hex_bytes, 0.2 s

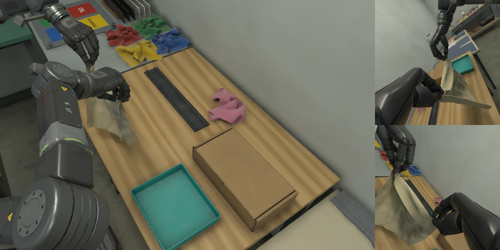R -204 553 580, 13 97 20, 52 -24 82, 0, tips 16 44 123, 22 57 125, 4 56 125, -13 52 122, -28 53 110. L -313 552 740, 28 94 -20, -75 34 57, 0, tips 13 -48 123, 22 -51 126, 5 -53 127, -13 -47 122, -27 -49 109. Base. Camera 841, 0 76 65, 100 0 0

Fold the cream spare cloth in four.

800800800800800800FFF800800800800800800800800800800800800800800800800800800800800800FFF800800800800800800800800800800800800800800800800800800
